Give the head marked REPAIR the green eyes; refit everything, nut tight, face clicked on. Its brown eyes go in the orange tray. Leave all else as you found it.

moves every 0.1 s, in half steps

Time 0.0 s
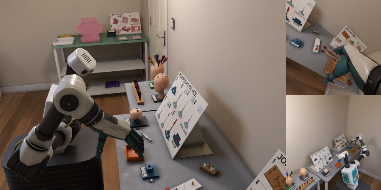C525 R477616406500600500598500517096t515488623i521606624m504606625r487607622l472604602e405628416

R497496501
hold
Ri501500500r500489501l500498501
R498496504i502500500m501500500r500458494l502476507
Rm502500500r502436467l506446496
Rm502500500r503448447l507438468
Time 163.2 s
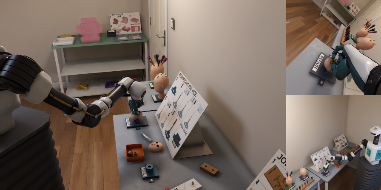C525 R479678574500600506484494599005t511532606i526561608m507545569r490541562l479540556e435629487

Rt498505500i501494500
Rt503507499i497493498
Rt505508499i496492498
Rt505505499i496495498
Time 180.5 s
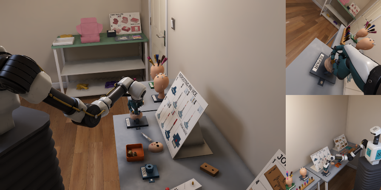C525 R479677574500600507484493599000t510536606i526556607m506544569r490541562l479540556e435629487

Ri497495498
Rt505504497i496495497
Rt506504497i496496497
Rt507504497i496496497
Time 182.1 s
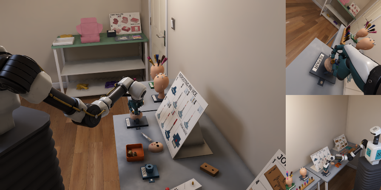C525 R479678574500600506484494599005t510533606i527561608m506544569r490541562l479540556e435629487

Rt502507499i498493499
Rt504508498i495492498
Rt505505498i496494498
hold
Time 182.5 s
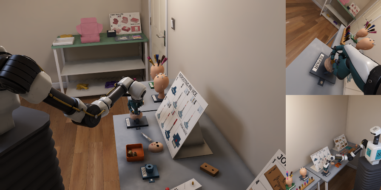C525 R479677574500600507484493599000t510536606i526556608m506544569r490541562l479540556e435629487

Rt505504498
Rt505505498i496496497
Rt506505498i495496497
Rt506505497i495496497
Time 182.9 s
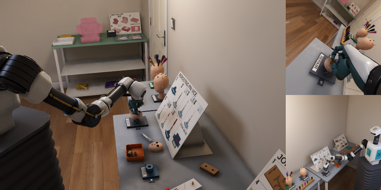C525 R479677574500600506484494599000t512535606i525557608m506544569r490541562l479540556e435629487

Rt506505497i496495497
Rt506505497
Rt505506497
Rt502500499i499501499
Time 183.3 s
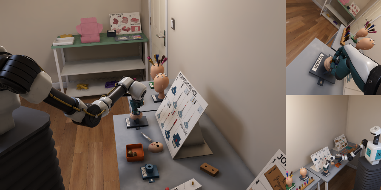C525 R479677574500600506484494599002t518534606i519558608m506544569r490541562l479540556e435629487

Rt501498499i499504500
Rt501497499i499505500
Rt498498500i502503500
Rt494500500i506501500
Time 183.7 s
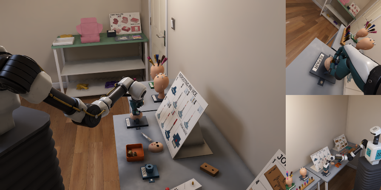C525 R479678574500600506484494599007t519532605i518563608m506544569r490541562l479540556e435629487

Rt490502501i510498500
Rt490502500i509496500
Rt494503500i504495499
Rt500505499i499493499
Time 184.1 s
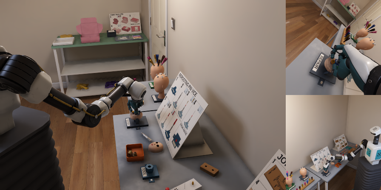C525 R479678574499600506484494599003t509533606i529559608m506544569r490541562l479540556e435629487

Rt503508498i495492498
Rt505507498
hold
Rt505505498i497495497
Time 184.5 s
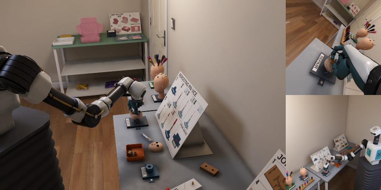C525 R479677574500600507484493599000t511536606i526556608m506544569r490541562l479540556e435629487

Rt505505498i496495497
Rt506504497
Rt506505497i496495496
Rt505505497i496495497
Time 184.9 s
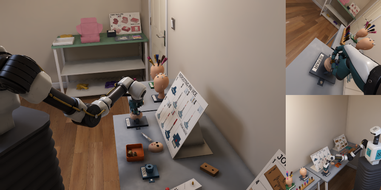C525 R479677574500600506484494599001t514535606i523557609m506544569r490541562l479540556e435629487

Rt505506497
Rt505506497i498495497
Rt503500499i499500499
Rt502499499i499503499
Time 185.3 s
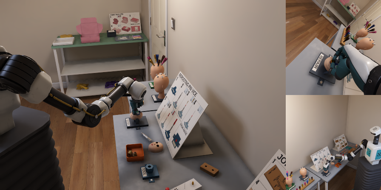C525 R479677574500600506484494599002t518534606i519558608m506544569r490541562l479540556e435629487

Rt501498499i499505499
Rt499498500i500504500
Rt495499500i504502500
Rt491500500i508499500
